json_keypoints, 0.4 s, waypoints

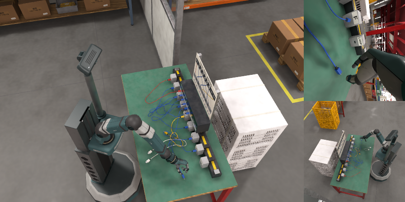R 674 -39 70, 31 -46 -84, 83 55 0, 17, tips 15 25 125, 15 69 125, 6 44 74. Base. Camera 702 -775 1874, -20 57 -80, 95 30 -2
{"arm": {"points": [636.8, 15.3, 170.4, 658.3, -49.5, 70.1, 688.7, -29.2, 70.2], "thumb": [15.0, 24.6, 124.6], "index": [15.5, 68.5, 125.3], "middle": [6.3, 43.6, 74.2]}, "base": [0.0, 0.0, 0.000]}

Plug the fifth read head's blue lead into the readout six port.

{"arm": {"points": [639.1, 12.4, 115.7, 657.7, -50.7, 13.7, 688.3, -31.1, 13.7], "thumb": [15.1, 24.5, 124.6], "index": [15.4, 68.6, 125.3], "middle": [6.2, 43.7, 74.3]}}
